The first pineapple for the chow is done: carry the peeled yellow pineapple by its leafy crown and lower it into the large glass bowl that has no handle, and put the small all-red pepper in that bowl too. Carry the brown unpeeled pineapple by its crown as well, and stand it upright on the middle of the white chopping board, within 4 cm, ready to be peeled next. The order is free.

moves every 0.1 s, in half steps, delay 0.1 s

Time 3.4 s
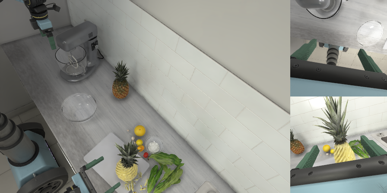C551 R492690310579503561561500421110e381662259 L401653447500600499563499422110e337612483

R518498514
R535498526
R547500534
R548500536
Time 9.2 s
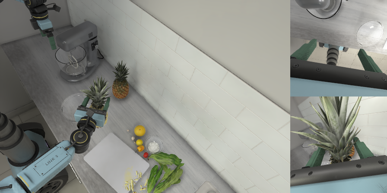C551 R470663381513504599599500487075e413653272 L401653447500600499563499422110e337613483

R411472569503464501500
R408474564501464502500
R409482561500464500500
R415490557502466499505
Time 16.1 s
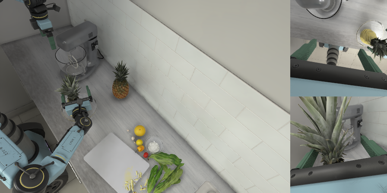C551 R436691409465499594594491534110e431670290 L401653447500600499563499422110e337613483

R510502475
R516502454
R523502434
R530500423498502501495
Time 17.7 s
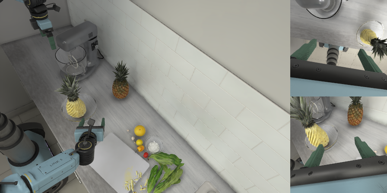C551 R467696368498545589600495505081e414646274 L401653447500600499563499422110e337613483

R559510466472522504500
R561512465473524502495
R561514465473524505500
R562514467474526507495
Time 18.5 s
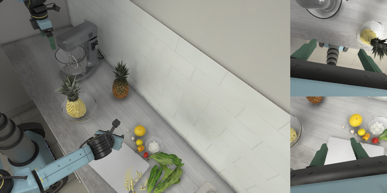C551 R494701354520577561596498471061e421648279 L401653447500600499563499422110e337613483

R569518467482532509500e535610537
R567522468485532509497e536592551
R565522476485532509500
R562526478485532509500
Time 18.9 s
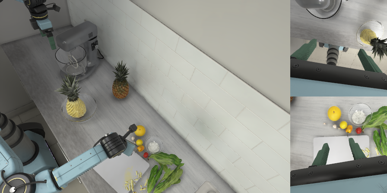C551 R508705346526586544586500449053e429669287 L401653447500600499563499422110e337612483

R561528481488532507500
R556534484491532508500
R550538490492532510500
R538536497491526508500
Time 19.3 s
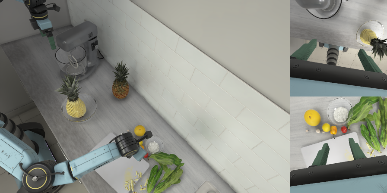C551 R521712341527591530571502429053e436677301 L401653447500600499563499422110e337613483

R524530501493516507500
R513520502495508503500
R504508502498504501500
hold
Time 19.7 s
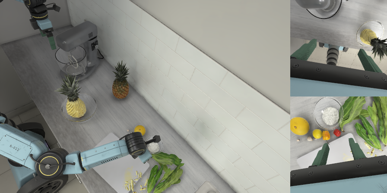C551 R527720341525594522560502420053e441678311 L401653447500600499563499422110e337613483

hold
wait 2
R502500499
hold
hold
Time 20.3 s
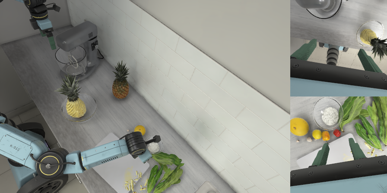C551 R527720341526594522559502420053e441678311 L401653447500600499563499422110e337613483

hold
R504514507497498502497
R506532513493496504496
R508548516493496504500
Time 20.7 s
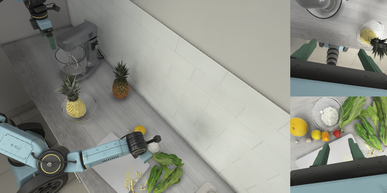C551 R528722342524595520560502420049e442678313 L401653447500600499563499422110e337613483

R510554513492496503497
R511546510
R509536506498500501497
R508530505
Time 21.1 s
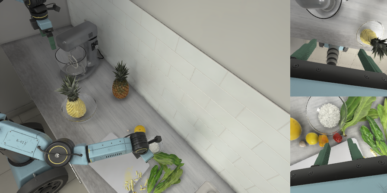C551 R530732344522596517562500421043e444680321 L401653447500600499563499422110e337613483

R506526506500500500497
R505524504
R507522503
R504514502
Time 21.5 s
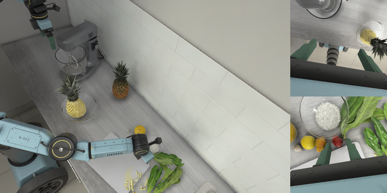C551 R531738345522596517562500421040e445679327 L401653447500600499563499422110e337613483

R501504502
hold
R500500500500500500497
R500500500500500500496
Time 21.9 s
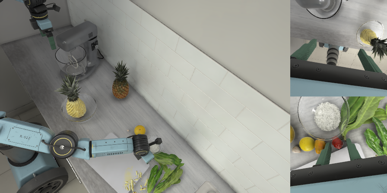C551 R531739346522596517562500421039e445679330 L401653447500600499563499422110e337613483

R500500500500500500497
hold
R500500500500500500497
hold
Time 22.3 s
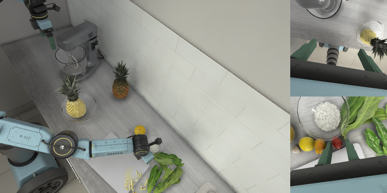C551 R531740346522596517562500421031e445679330 L401653447500600499563499422110e337613483

R500500500500500500497
hold
R500500500500500500497
hold
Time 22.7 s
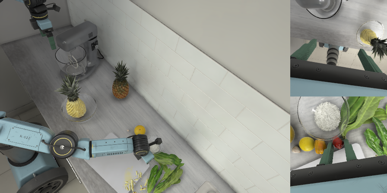C551 R531739346522596517562500421027e445679330 L401653447500600499563499422110e337613483

hold
hold
R496482498
R492464495500498500500
R489452493500494500500
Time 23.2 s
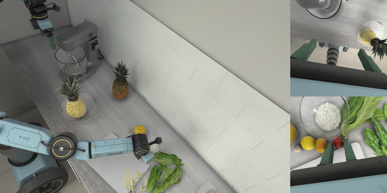C551 R531737345522596517562500422026e445679328 L401653447500600499563499422110e337613483

R485444498502488499500
R474444507502478499500
R463452516502470499500
R455464523503466498500
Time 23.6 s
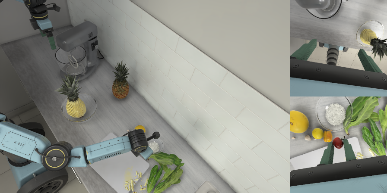C551 R526725346520596520571499430026e443679318 L401653447500600499563499422110e337613483

R453474527504464500500
R451482528503464501500
R451488531503464501500
R449492532504464500500
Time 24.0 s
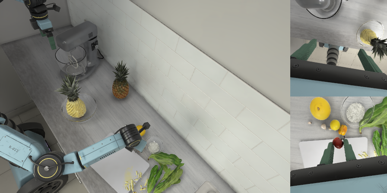C551 R516719352515595527588499452026e440679309 L401653447500600499563499422110e337613483

R449494532504464500500
R447496533504464500500
R447496535503464501500
R447498535503464501500
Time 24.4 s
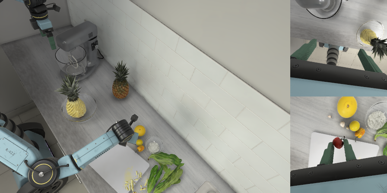C551 R504718359508594532597499478026e437680303 L401653447500600499563499422110e337613483

R446500534504464502500
R444500535506464501500
R442500536504466500500
R442500536503466501500e497514502
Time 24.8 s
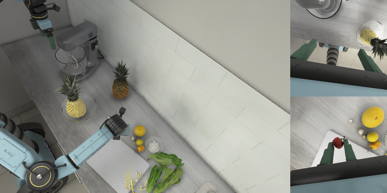C551 R492718367499593536600499505026e435680301 L401653447500600499563499422110e337613483

R443500538504464502500e498518508
R442500539504464502500e501512509
R441498537504464502500e503506508
R439498538504464502500e503510512
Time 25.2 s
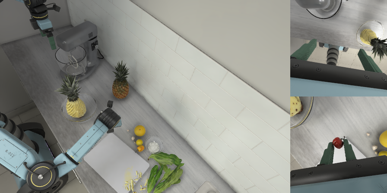C551 R478718375488593536595500532026e435683301 L401653447500600499563499422110e337613483

R440496540504464502500
R440492540504464502500
R440490540505466504500
R442486539505466504500
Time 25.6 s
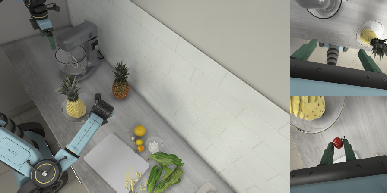C551 R465717384477591534583500556026e436685305 L401653447500600499563499422110e337612483

R443482538503466505500
R452480532503466505500
R462484526503468505500
R476494515502476503500
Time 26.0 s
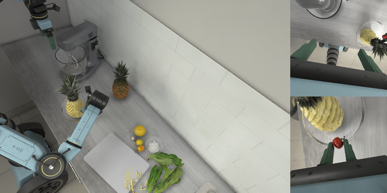C551 R453713391466590529565500576026e438687312 L401653447500600499563499422110e337612483

R490506506502486503500e504498507
R498508501501494502500
R502504499
R500500500
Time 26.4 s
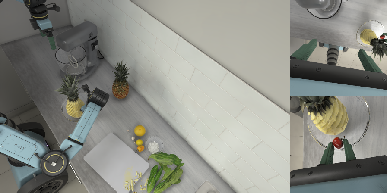C551 R451714392462589526557500582026e439688315 L401653447500600499563499422110e337613483

hold
R500502500
R501516502498500497500
R500530504497500495500
R499538506496500493500
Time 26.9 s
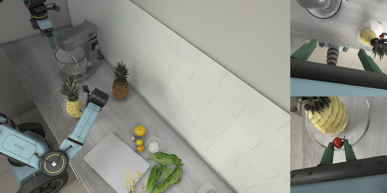C551 R451716393464590525558500582026e439688315 L401653447500600499563499422110e337613483

R499542506495500492500
R499538506495500492500
R498532504496500493500
R495526503497500495500
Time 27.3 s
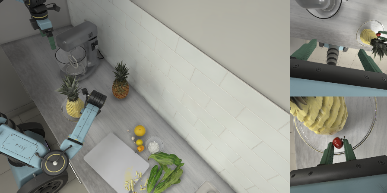C551 R451724394469592522558500582026e438690315 L401653447500600499563499422110e337613483

R495524503498500497500
R493528504496500498500
R492538505
R489546505497498499500
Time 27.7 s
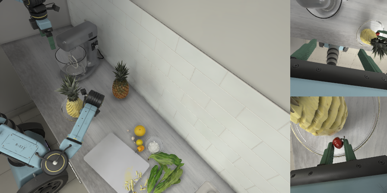C551 R451726395473594521558499582026e438691316 L401653447500600499563499422110e337613483

R489552502497498499508
R488554503
hold
R490550499497500502500
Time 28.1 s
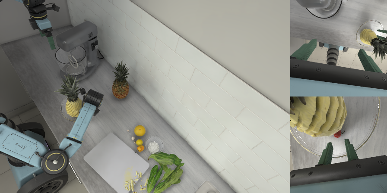C551 R450726395474594521557498582032e438691316 L401653447500600499563499422110e337613483

hold
hold
hold
hold
